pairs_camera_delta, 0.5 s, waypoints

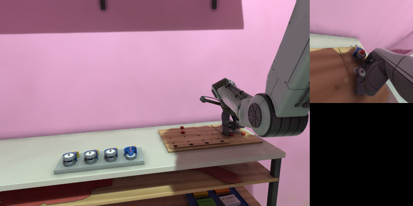R 350 141 962, 5 97 25, 72 -20 67, 21, tips 22 28 128, 23 84 130, 8 52 88, -14 48 79. Base. Camera 378, -4 -97 -23

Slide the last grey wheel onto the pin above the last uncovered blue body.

position x=-5 y=-21 z=-8 rotation rx=-0.2 ry=+0.0 rz=+0.0 grip=-3 thumb thumb_x=+0 thumb_y=+2 thumb_z=+0 index index_x=+0 index_y=-3 index_z=-1 middle middle_x=+0 middle_y=+0 middle_z=-6 ring ring_x=+0 ring_y=+1 ring_z=-5 | base forward=+0 left=+0 turn_left=+0.0
